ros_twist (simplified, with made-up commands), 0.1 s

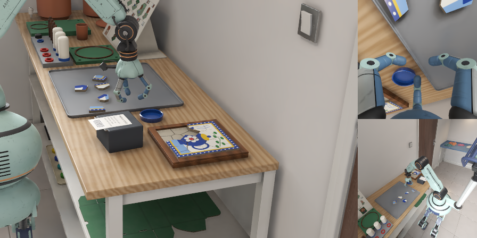R -67 -486 48, 3 -6 -100, 52 -85 7, 50, tips 0 -33 133, 28 17 134, -28 16 134. Base. Camera -1803 6 813, 85 -33 -42, -34 -94 4

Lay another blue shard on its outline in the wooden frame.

twist: {linear: {x: 0.237, y: 0.146, z: 0.009}, angular: {x: 0.09, y: 0.08, z: -1.01}}
gripper: {position: 0.050}
thumb: {thumb_x: 0.000, thumb_y: 0.000, thumb_z: 0.000}
index: {index_x: 0.000, index_y: 0.000, index_z: 0.000}
middle: {middle_x: 0.000, middle_y: 0.000, middle_z: 0.000}
cmd_vel: {linear: {x: 0.000, y: 0.000}, angular: {z: 0.00}}
